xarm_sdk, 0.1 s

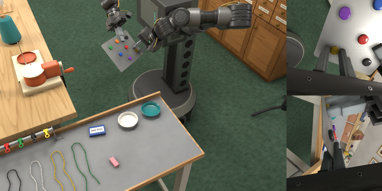R 435 284 217, 11 84 -53, -43 52 74, 1. L 369 324 167, 43 -52 -74, 48 -57 67, 21. Camera 831 1289 946, -32 -62 -72, -89 46 0
right.set_servo_cartesian([434.6, 284.0, 217.3, 125.6, 25.0, -170.7])
right.set_gripper_position(6)
left.set_servo_cartesian([369.1, 324.3, 167.2, 137.9, 0.3, 39.8])
left.set_gripper_position(159)

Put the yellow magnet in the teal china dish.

right.set_servo_cartesian([434.5, 284.1, 219.0, 124.9, 24.9, -171.0])
right.set_gripper_position(3)
left.set_servo_cartesian([368.9, 324.0, 166.4, 138.0, 0.4, 39.7])
left.set_gripper_position(128)
